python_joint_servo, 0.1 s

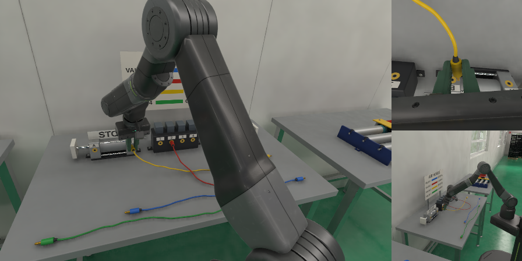R joints -54 50 72 -5 43 16, 498 468 949, 20 17 -96, -65 76 0, 15. Torso joints 498. Base. Camera -175 147 1423, 87 11 -47, 16 -98 7
arm.servo_j([-0.938, 0.867, 1.262, -0.081, 0.752, 0.282])
arm.gripper.move(0.015)
torso.move(0.498)
base.move(0.000, 0.000, 0.000)

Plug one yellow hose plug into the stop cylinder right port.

arm.servo_j([-0.946, 0.906, 1.234, -0.132, 0.755, 0.454])
arm.gripper.move(0.000)
